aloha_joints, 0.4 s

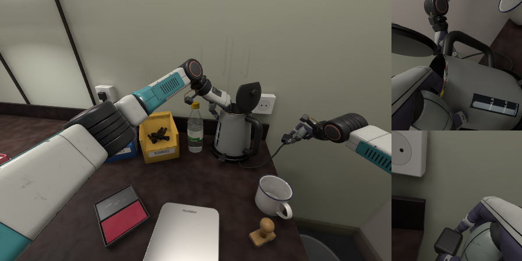R joints 74 48 -61 74 53 -43 59, 767 -306 83, 31 38 -87, 91 -39 15, 15, tips 16 22 122, 15 71 123, 7 33 70, -8 29 64, -17 31 56. L joints 92 12 -61 46 94 -69 -72, 746 -4 171, 36 -7 -93, 5 100 -5, 0, tips 17 -40 121, 21 -54 120, 5 -54 122, -12 -58 119, -26 -66 108. Torso joints 255. Camera 175 13 444, 85 13 -51, 15 -99 0
[1.614, 0.208, -1.066, 0.803, 1.637, -1.207, -1.260, 0.00, 0.017, -0.040, 0.121, 0.021, -0.054, 0.120, 0.005, -0.054, 0.122, -0.012, -0.058, 0.119, -0.026, -0.066, 0.108, 1.292, 0.841, -1.069, 1.283, 0.929, -0.758, 1.025, 0.16, 0.016, 0.022, 0.122, 0.015, 0.071, 0.123, 0.007, 0.033, 0.070, -0.008, 0.029, 0.064, -0.017, 0.031, 0.056, 0.255]

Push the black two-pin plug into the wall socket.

[1.605, 0.215, -1.053, 0.817, 1.644, -1.191, -1.264, 0.00, 0.023, -0.083, 0.089, 0.020, -0.046, 0.118, 0.005, -0.042, 0.116, -0.011, -0.054, 0.117, -0.029, -0.061, 0.107, 1.244, 0.854, -1.029, 1.291, 0.650, -0.744, 1.265, 0.00, 0.021, 0.067, 0.099, 0.025, 0.020, 0.100, 0.007, 0.032, 0.070, -0.009, 0.029, 0.063, -0.017, 0.031, 0.058, 0.256]
